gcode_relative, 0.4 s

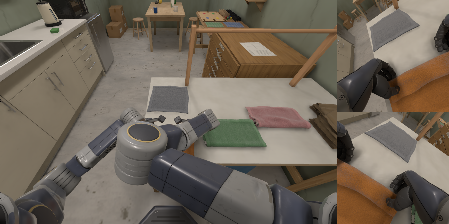R 480 -96 819, -20 15 -97, 98 0 -20, 30, tips 15 24 124, 21 69 125, 4 69 125, -12 70 121, -28 71 109. L 486 86 819, -20 -15 -97, -98 0 20, 30, tips 15 -24 125, 21 -69 126, 4 -69 125, -12 -70 122, -28 -71 109. Base. Head 0 48. Camera 111 1 1418, 67 0 -74, 0 -100 0

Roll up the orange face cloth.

T1 G91 G1 X1.0 Y0.1 Z0.6 A0.1 B4.7 C0.0 S16.3
T1 M100 (thumb) 0.1 3.7 0.2
T1 M100 (index) 0.0 -5.0 0.0
T1 M100 (middle) 0.0 -5.6 0.1
T1 M100 (ring) 0.1 -4.1 -0.2
T1 M100 (little) 0.4 -5.2 0.0
T2 G91 G1 X0.7 Y-0.2 Z-0.1 A0.0 B4.6 C0.2 S15.3
T2 M100 (thumb) 0.1 -3.7 0.2
T2 M100 (index) 0.0 5.2 0.1
T2 M100 (middle) 0.0 5.3 -0.1
T2 M100 (ring) 0.0 5.1 -0.1
T2 M100 (little) -0.1 5.2 0.0
